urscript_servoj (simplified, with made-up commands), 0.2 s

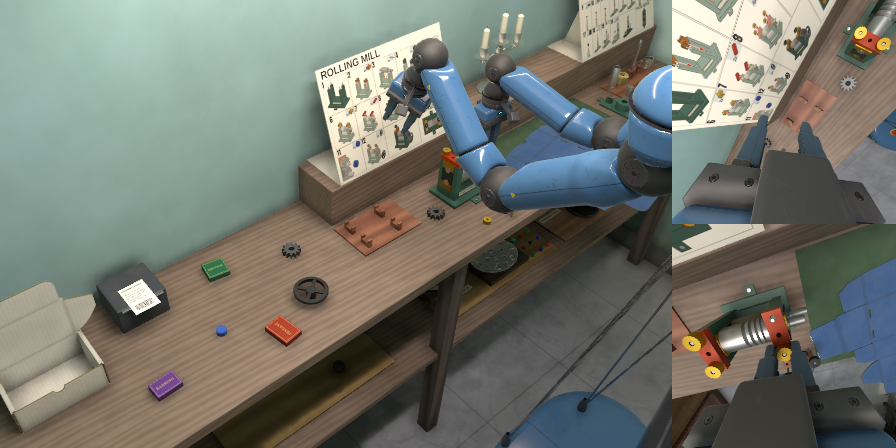R joints -10 39 70 0 -109 16, 639 -117 153, -1 0 -100, -10 -99 0, 21. L joints -4 43 90 0 -111 -69, 696 176 317, 39 -2 -92, -88 -30 -36, 44. Torso joints 757. Base. Camera -272 1177 1224, 57 -48 -67, -64 -77 1
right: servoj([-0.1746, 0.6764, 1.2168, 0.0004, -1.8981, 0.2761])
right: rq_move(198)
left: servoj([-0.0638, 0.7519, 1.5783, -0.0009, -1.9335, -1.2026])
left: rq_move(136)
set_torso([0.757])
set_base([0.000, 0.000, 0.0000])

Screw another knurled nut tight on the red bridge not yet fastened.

right: servoj([-0.1717, 0.6738, 1.2237, 0.0032, -1.9017, 0.7015])
right: rq_move(216)
left: servoj([-0.0648, 0.7514, 1.5800, -0.0017, -1.9344, -1.2022])
set_base([0.000, 0.000, -0.0002])
